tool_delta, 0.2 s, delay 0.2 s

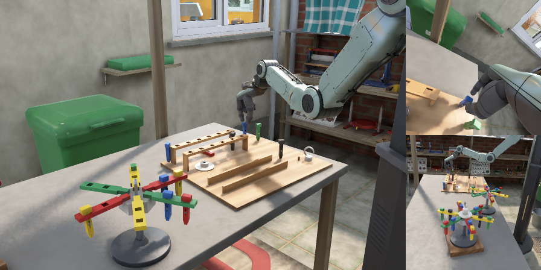R 173 479 1498, 0 100 0, -42 0 91, 11, tips 20 35 149, 21 78 151, 8 53 90, -13 48 80. Base. Camera 582, -1 34 94, 100 2 0

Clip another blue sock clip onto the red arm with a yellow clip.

R501500513500500501490t500506500i501490500m500500500r500500500 B500500500
